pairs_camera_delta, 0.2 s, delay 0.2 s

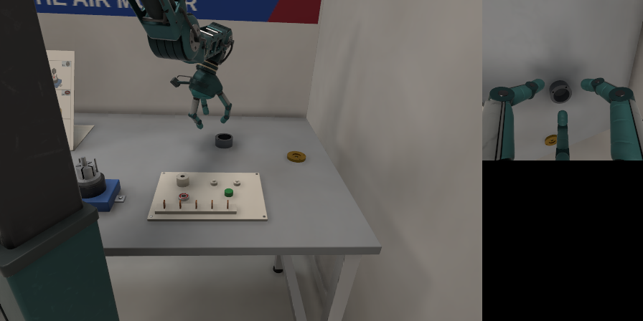R -98 -133 1022, 4 73 68, 64 -54 55, 67, tips 0 -42 153, 37 21 153, -36 21 153. Base. Camera 485, 4 -87 -49

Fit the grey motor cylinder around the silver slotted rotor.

position x=+13 y=+19 z=-9 rotation rx=-8.7 ry=+30.5 rz=+27.6 grip=-1 thumb thumb_x=+0 thumb_y=+0 thumb_z=+0 index index_x=+0 index_y=+0 index_z=+0 middle middle_x=+0 middle_y=+0 middle_z=+0 | base forward=+0 left=+0 turn_left=+0.0
